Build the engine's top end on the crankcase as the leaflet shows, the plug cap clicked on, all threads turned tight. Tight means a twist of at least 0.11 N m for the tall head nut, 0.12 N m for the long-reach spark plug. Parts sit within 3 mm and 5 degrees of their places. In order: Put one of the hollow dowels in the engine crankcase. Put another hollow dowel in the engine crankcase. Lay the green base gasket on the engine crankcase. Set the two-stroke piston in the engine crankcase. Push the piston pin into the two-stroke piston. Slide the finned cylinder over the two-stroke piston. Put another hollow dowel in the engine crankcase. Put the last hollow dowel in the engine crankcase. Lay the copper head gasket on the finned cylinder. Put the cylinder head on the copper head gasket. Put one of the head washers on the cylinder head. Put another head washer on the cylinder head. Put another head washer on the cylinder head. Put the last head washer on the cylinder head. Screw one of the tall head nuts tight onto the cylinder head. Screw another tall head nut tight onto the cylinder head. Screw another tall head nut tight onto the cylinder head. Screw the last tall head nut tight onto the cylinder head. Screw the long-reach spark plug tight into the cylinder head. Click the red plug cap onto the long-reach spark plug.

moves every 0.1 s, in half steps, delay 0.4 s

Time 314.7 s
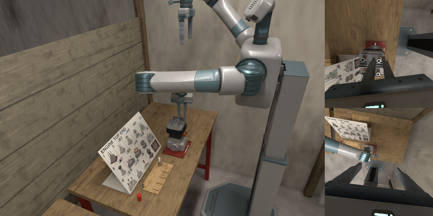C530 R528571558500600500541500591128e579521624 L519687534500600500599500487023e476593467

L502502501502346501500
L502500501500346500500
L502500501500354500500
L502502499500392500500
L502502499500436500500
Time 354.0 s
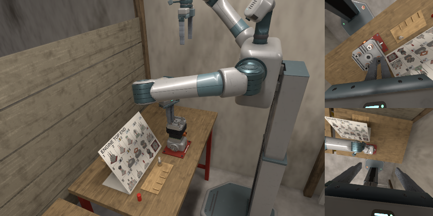C530 R528571558500600500541500591128e579520624 L500687527500600500418500443013e475595450

hold
hold
L500502500500500500500
hold
hold
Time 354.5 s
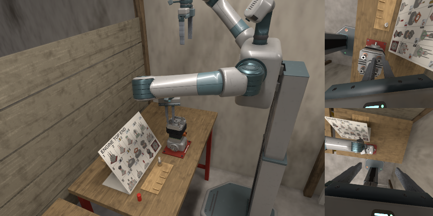C530 R528571558500600500541500591128e579521624 L500687527500600500400500507023e475592451

hold
L502500499500454500500
L502500499500410500500
L502500499500372500500
L502502499500356500500e500520492
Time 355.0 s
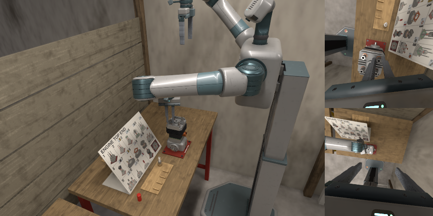C530 R528571558500600500541500591128e579521624 L500687527500600500400500508023e475592451

L502502499500350500500
L502500501500346500500
L502502499500346500500
L502500501502346501500e502524492
L501502498502346501500
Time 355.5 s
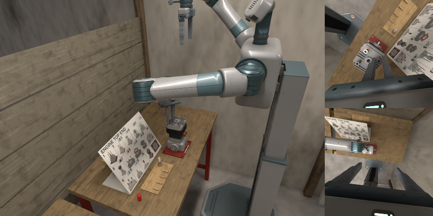C530 R528571558500600500541500591128e579521624 L500687527500600500410500456023e475594450

L502502499502346501500
L502502499502346501500e503526490
L502502499500346500500
L502500501500346500500
L502500501500346500500e503524497
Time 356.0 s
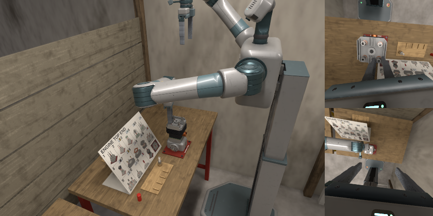C530 R528571558500600500541500591128e579520624 L500687527500600500490500400023e475599449

L502500501502346501500
L502500499502346501500
L502500499502346501500e504524493
L502502499500346500500
L502502501500346500500
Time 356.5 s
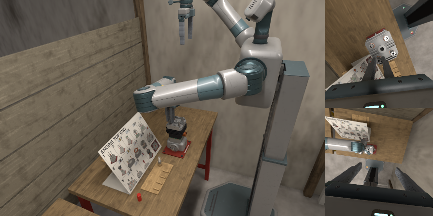C530 R528571558500600500541500591128e579520624 L500687527500600500580500440023e476604447

L502502501500346500500
L502502501502346501500
L502500499502346501500e507530496
L502502499500346500500
L502500499500346500500
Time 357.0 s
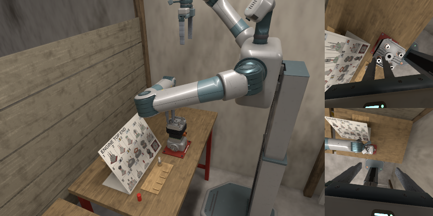C530 R528571558500600500541500591128e579520624 L500687527500600500593500536023e477609446

L502502499500346500500
L502500501500354500500e507528498
L502502499500392500500
L501500498500436500500
hold
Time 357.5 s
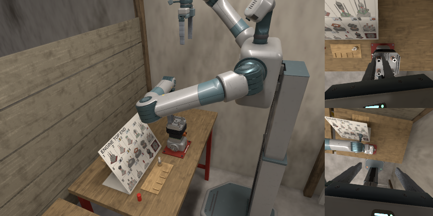C530 R528571558500600500541500591128e579520624 L500687527500600500528500596023e478615445

hold
L502502501
L502502501499500502477
hold
hold
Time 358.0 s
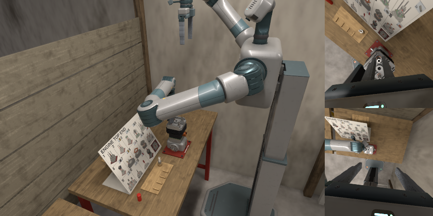C530 R528571558500600500541500591128e579520624 L500687527500600500453500588023e479619445

L502500499500500500500
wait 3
L502500499500546500500
L502502499500590500500
L502502499500628500500
L502502499500644500500e491466502
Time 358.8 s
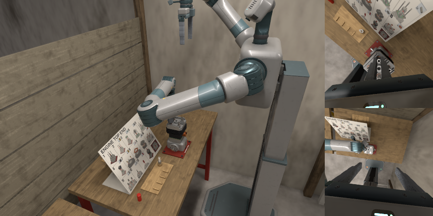C530 R528571558500600500541500591128e579520624 L500687527500600500452500588013e479619445

L502502499500650500500
L502502499500654500500
L502502499499654502500
L502502499499654502500
L502502499499654502500e493466509
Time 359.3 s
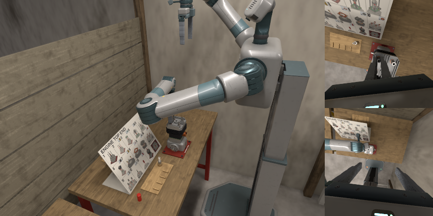C530 R529571558500600500541500591128e579520624 L500687527500600500514500599013e478616445

L502502499498654501500
L502502499498654501500
L502502499498654499500
L502502499498654499500
L502502499498654499500e495470509
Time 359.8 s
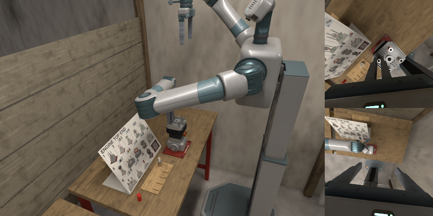C530 R528571558500600500541500591128e579520624 L500687527500600500587500549013e477610446

L502502499499654502500
L502502499499654502500
L501502498499654502500
L501502498499654502500
L501502498498654501500e497472512
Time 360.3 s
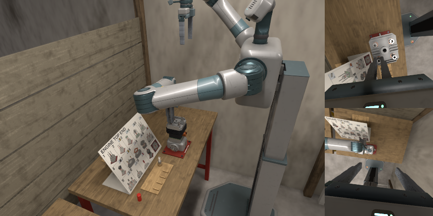C530 R528571558500600500541500591128e579520624 L500687527500600500582500443013e476605447

L501502498498654501500
L501502498499654502500
L501502498499654502500
L502502499499654502500e499474512
L502502499499654502500
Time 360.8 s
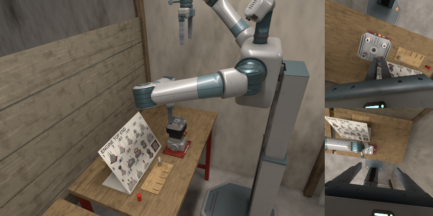C530 R529571558500600500541500591128e579520624 L500687527500600500495500400013e475600448

L502502499499654502500
L502502499499646502500
L502502499499608502500
L502502499499564502510
hold
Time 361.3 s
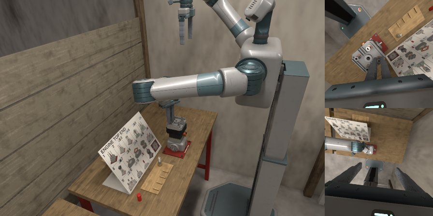C530 R529571558500600500541500591128e579520624 L500687527500600500418500443013e475595450

hold
L500500500500504500500
hold
hold
hold
